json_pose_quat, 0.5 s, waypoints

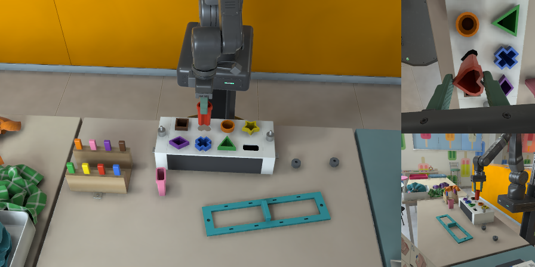R 420 -2 174, 0 -1 -100, 100 7 0, 43. Base. Camera 1396 104 1125, -67 -8 -74, -11 99 0
{"arm": {"position": [0.420, -0.002, 0.174], "rotation": [0.001, 0.682, 0.731, -0.005], "gripper": 0.043}, "base": [0.000, 0.000, 0.000]}

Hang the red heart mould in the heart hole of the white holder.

{"arm": {"position": [0.421, -0.001, 0.168], "rotation": [0.001, 0.689, 0.724, 0.001], "gripper": 0.040}}
